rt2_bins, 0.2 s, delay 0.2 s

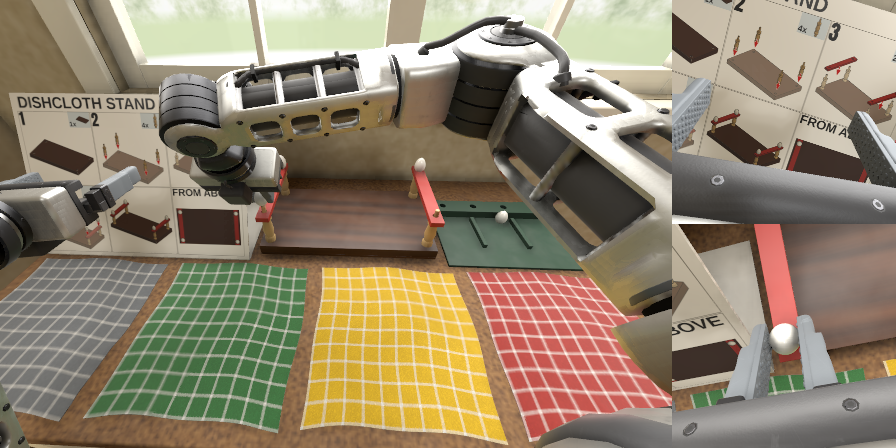R 518 -16 135, 51 -19 -84, -35 -94 0, 22. L 507 202 217, 96 -17 -21, -18 -98 0, 110. Base. Head -18 42. Camera 119 -26 406, 71 -23 -67, -31 -95 0

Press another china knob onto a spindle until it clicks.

0 128 128 126 128 128 128 255 128 128 128 128 128 128 0 128 128 128 128 128
